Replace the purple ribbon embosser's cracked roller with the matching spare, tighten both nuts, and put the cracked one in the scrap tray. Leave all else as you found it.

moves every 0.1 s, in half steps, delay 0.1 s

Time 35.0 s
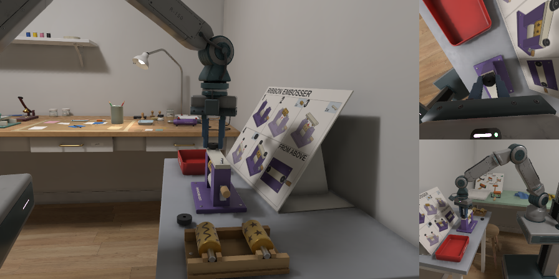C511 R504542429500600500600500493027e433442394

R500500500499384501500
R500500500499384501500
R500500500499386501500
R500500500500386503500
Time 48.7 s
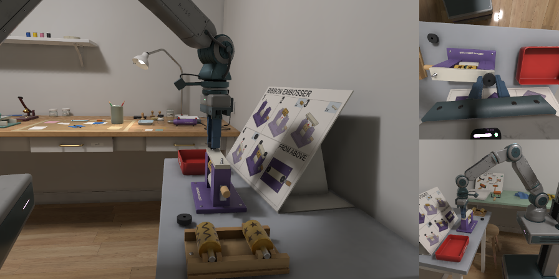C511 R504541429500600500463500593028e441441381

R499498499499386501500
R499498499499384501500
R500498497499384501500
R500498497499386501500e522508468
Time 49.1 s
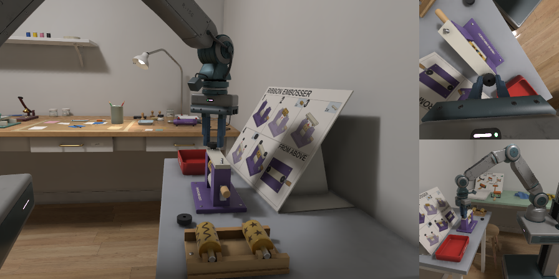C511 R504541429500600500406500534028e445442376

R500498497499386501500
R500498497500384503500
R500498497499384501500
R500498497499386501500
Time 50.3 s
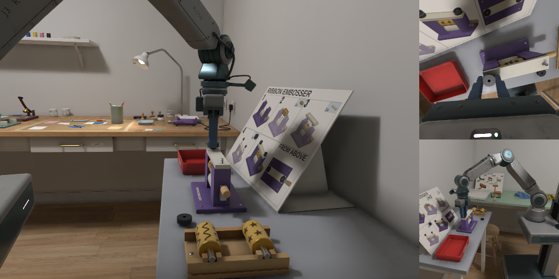C511 R503541429500600501495501400028e455448363

R497498500500548500500
R499500501500590500500
R499500501500610500500
R500500500500614500500
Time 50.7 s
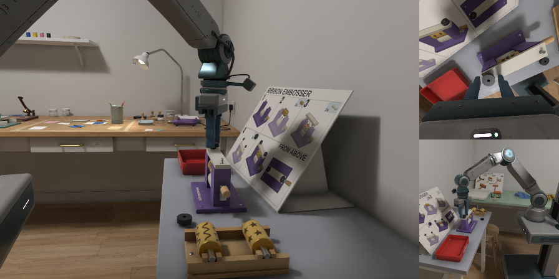C511 R503540428500600500473500404040e453446365

R501500499500616500500
R500500500499616499500
R500500500499614499500
R500500500500614500500
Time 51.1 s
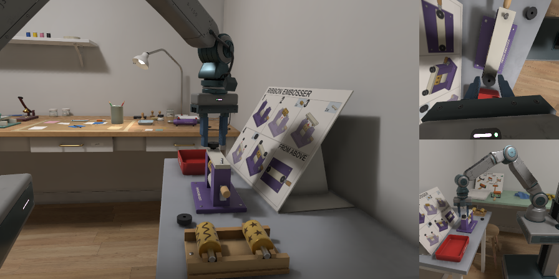C511 R504540429500600500407500464040e448444371

R500500500501616499500
R500500500500616500500
R500500500500614500500
R500500500500614500500
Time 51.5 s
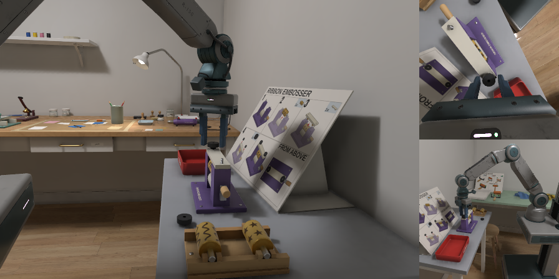C511 R504540429500600500407500536040e444442377

R499500499499614499500
R499500499499614499500e486498520
R500500500500616500500
R500500500501616499500
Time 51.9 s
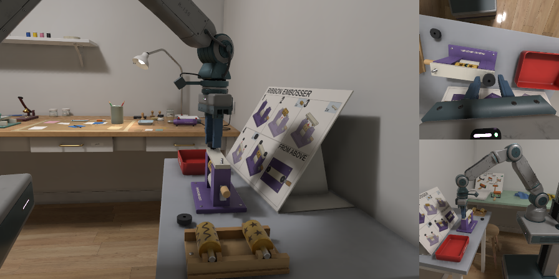C511 R503540429500600500473500596040e441441382

R500500500501614499500
R500500500500614500500
R503500500500614500500
R500500500500614500500
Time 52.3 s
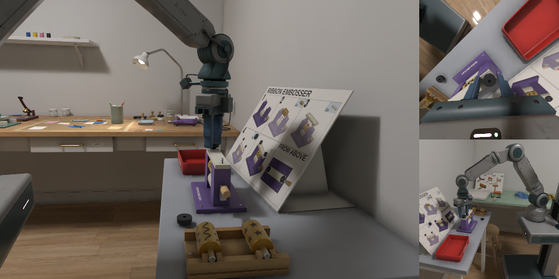C511 R503541429500600500545500589040e438441386

R497500500500616500500
R500500500499616499500
R501500501499614499500
R500500500500606500500
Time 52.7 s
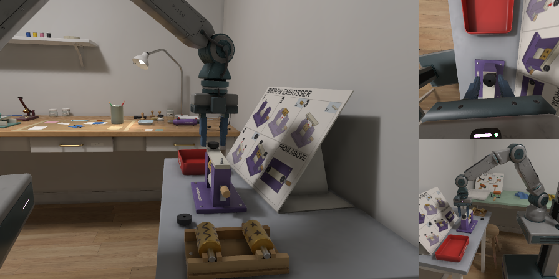C511 R504541429500600500599500516040e434442392

R499500499500568500500
R500500500500526500500
R500500500
hold
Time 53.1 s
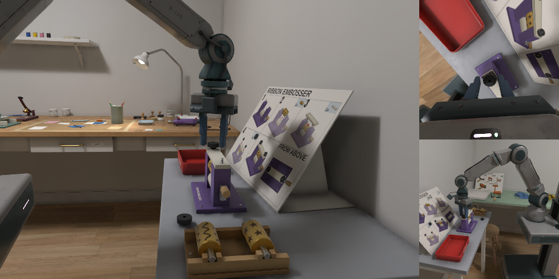C511 R503541429500600500594500466040e432443395

R501500499500500500474
hold
hold
hold
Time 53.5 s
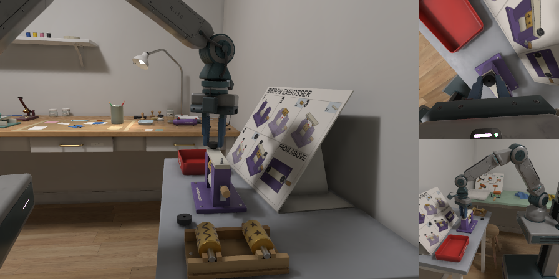C511 R504541429500600500594500466028e432443395

R500500500500492500500
R500500500500454500500
R500500500500412500500
R500500500500390500500
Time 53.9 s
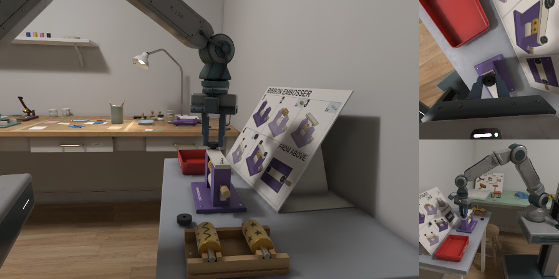C511 R504541429500600500599500487028e433442395

R500500500500384500500
R500500500500384500500
R500500500500386500500
R500500500500386500500
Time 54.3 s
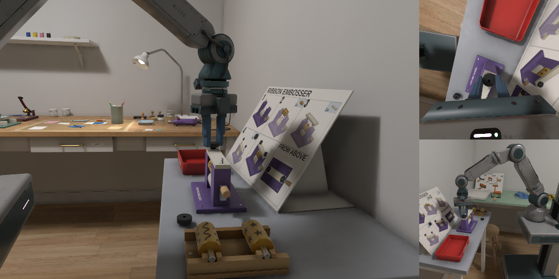C511 R504541429500600500576500565028e436441389

R500500500500384503500
R500500500500384503500
R500498500500386500500
R499498499500386500500
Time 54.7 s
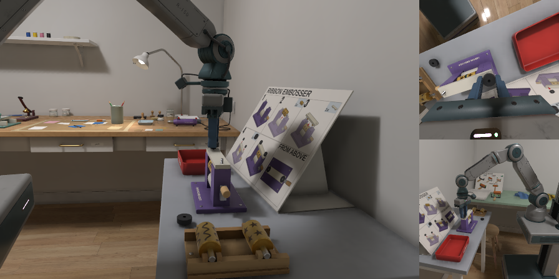C511 R504540429500600500503500600028e439441384

R499498499499384501500
R499498499499384501500e522504471
R499498499499386501500
R499498499499386501500
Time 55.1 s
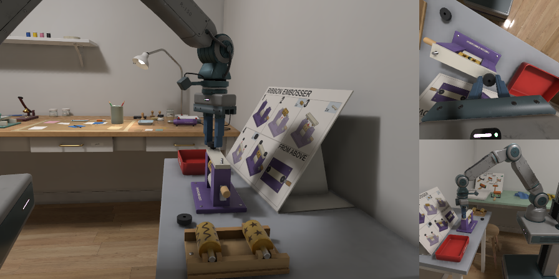C511 R504540429500600500428500569028e443442379

R499498499499384501500
R499498499499384501500
R497498500499386501500
R497498500500386500500
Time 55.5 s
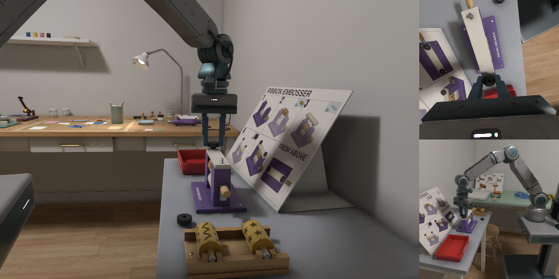C511 R504540429500600500400500493028e447443374

R497498500501384501500
R497498500499384501500
R500500500499386501500
R500500500499386501500
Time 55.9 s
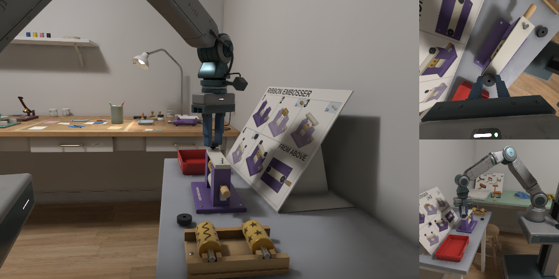C511 R504540429501600500438500421028e450445368

R499500499500392503500
R499496499501432501500
R499492499500474500500
hold
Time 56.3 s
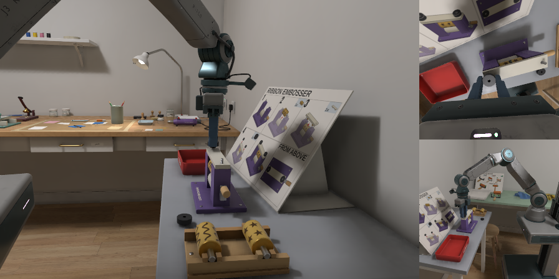C511 R504539429500600500494500400028e454447364

R499496501
hold
hold
R497478500501512501500e494494494
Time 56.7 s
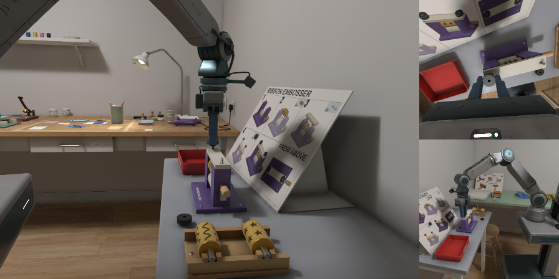C511 R503539429500600500495500400028e454447364

R489458506501528501500e483484498
R458458521500556500500
R429478537500582500500
R413506547499596499500
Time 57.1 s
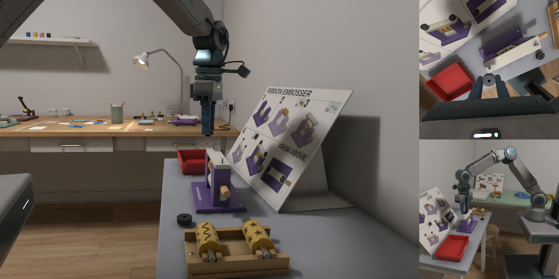C511 R498532432500600500467500406028e450444364

R418534546500596500500
R440568534500588500500
R464592518500578500500
R485604507500568500500
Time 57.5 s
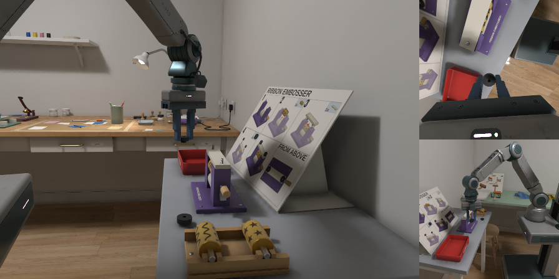C511 R483542440500600500416500446028e442439374

R494604503501556499500
R500592500501544499500
R501572499501532499500
R501548499500516500500
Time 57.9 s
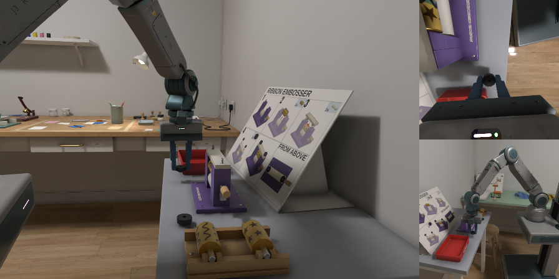C511 R482562440500600500402500482028e446446382

R500528500
R500512500
hold
R497502500500500500500
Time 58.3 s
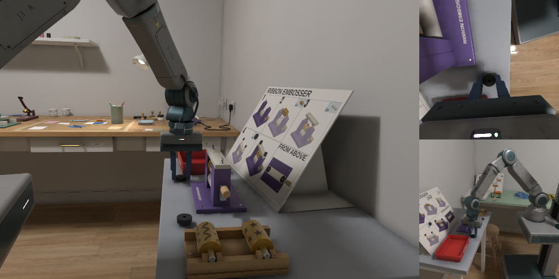C511 R482567440500600500401500486028e448449385

hold
R500502500500500500518
R500502500
hold
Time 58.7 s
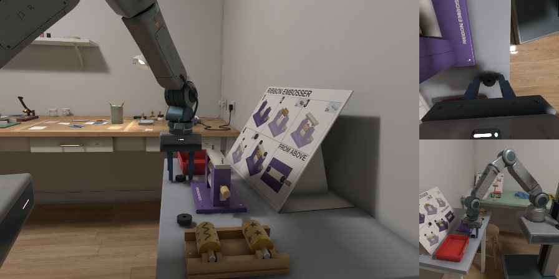C511 R482568440500600500401500486046e448449385

hold
R500494500
R500474500501500499500
R501450501504500496500
R503422503511500488500
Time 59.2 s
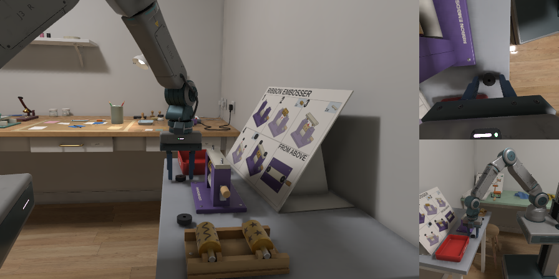C511 R482566440500600500401500486046e447448385

R506406503517500483500
R508398497518500481500
R517402488517500483506
R533420468
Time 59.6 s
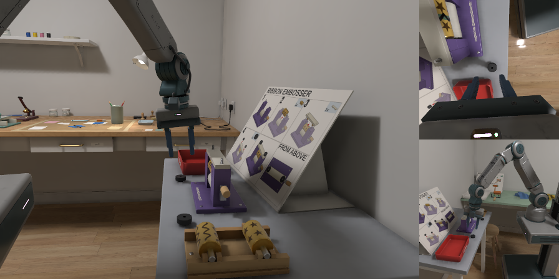C511 R482550441510599509402511486046e436437376

R548440447500500500500
R561468431493500510500
R563490422489500514500
R563502419485502516500
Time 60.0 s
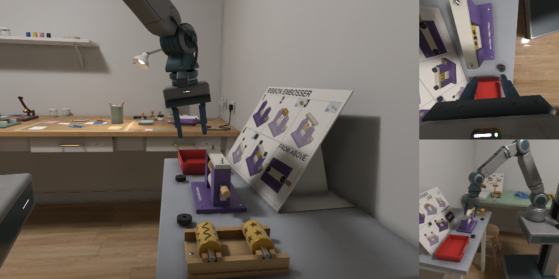C511 R492534431513598512402515487052e432432368

R561510422483502517500
R548528438488500513500
R533546457492500509500
R514548480494500503500
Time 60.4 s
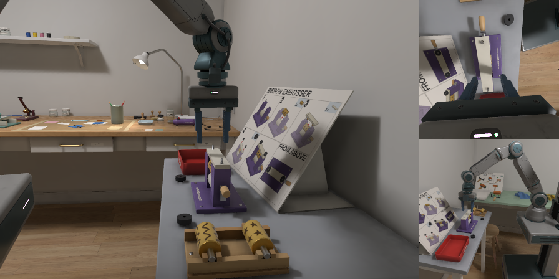C511 R504537415502600503401502487052e442438364

R504540496
R500522500
R500508500500500500500
hold
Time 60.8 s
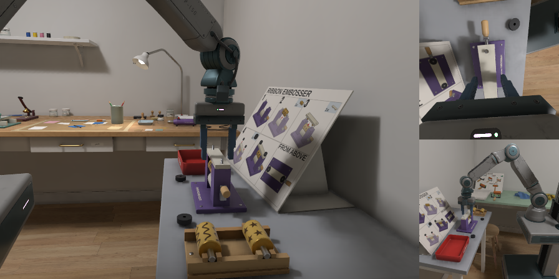C511 R506545413500600500401500486052e447441365

hold
R499502501500500500492
R497506500
hold
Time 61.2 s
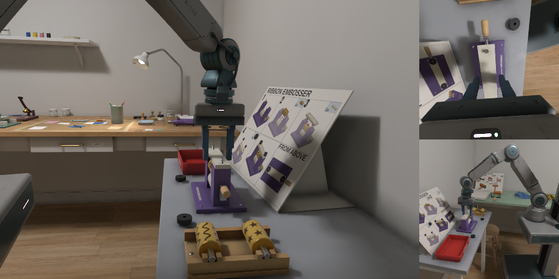C511 R506545413500600500401500486044e447441365

hold
hold
R500500500500500500470
hold
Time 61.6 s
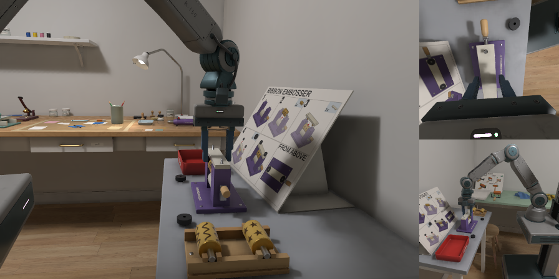C511 R506546413500600500401500486032e447441365

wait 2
R500490500
R500472500
R493454499
R482444496
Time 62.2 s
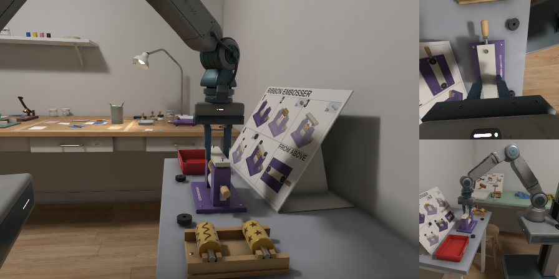C511 R506544413500600500401500486031e446441365

R453454494
R421480490
R406518488
R415554488
